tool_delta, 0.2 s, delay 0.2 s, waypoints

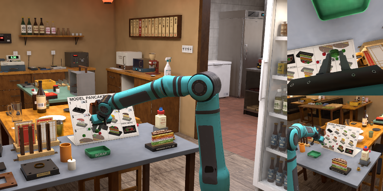R -264 536 1736, -35 77 53, -83 0 -56, 24. Base. Camera 645, 0 19 98, 100 -1 0

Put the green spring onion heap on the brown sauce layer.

R534388422499500499476 B501500500
